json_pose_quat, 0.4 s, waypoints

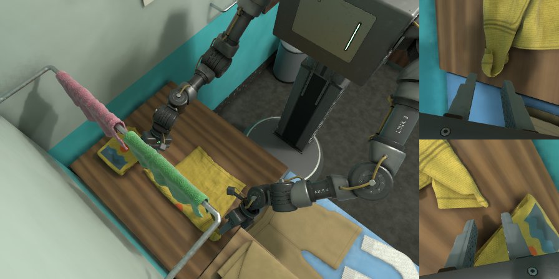R 700 -298 830, 61 -4 -79, 72 -39 58, 32. L 696 121 829, 63 -15 -76, -74 18 -65, 32. Base. Camera 854 218 1882, -32 -33 -89, -68 73 -2
{"right": {"position": [0.700, -0.298, 0.830], "rotation": [0.194, 0.791, 0.518, 0.262], "gripper": 0.032}, "left": {"position": [0.696, 0.121, 0.829], "rotation": [0.214, -0.579, 0.739, -0.270], "gripper": 0.032}, "base": [0.000, 0.000, 0.000]}

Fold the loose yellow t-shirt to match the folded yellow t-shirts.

{"right": {"position": [0.699, -0.298, 0.920], "rotation": [0.195, 0.790, 0.519, 0.261]}, "left": {"position": [0.696, 0.121, 0.919]}}
